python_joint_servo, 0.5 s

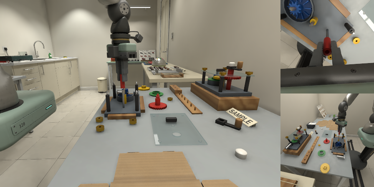R joints 4 16 27 124 -10 43 -15, 416 136 935, 0 0 -100, 70 -71 0, 15. Torso joints 491. Base. Camera 451 -409 1029, 5 96 -28, 100 -6 -1
arm.servo_j([0.072, 0.276, 0.470, 2.158, -0.183, 0.746, -0.264])
arm.gripper.move(0.015)
torso.move(0.491)
base.move(0.000, 0.000, 0.000)

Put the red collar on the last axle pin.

arm.servo_j([0.059, 0.304, 0.458, 2.169, -0.205, 0.710, -0.244])
arm.gripper.move(0.000)
